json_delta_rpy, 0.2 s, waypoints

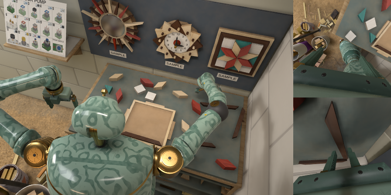R 582 -554 62, -3 -55 -84, 100 -4 0, 34. L 329 248 277, 0 0 -100, 0 -100 0, 110. Base. Camera -252 -181 1136, 61 4 -79, 8 -100 1

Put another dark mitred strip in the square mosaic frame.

{"right": {"position": {"x": -0.3, "y": 3.6, "z": -0.7}, "rotation": {"roll": 9.2, "pitch": -0.5, "yaw": 0.0}}, "left": {"position": {"x": -0.1, "y": -0.1, "z": 0.0}}, "base": {"forward": -0.1, "left": 0.0, "turn_left": 0.0}}
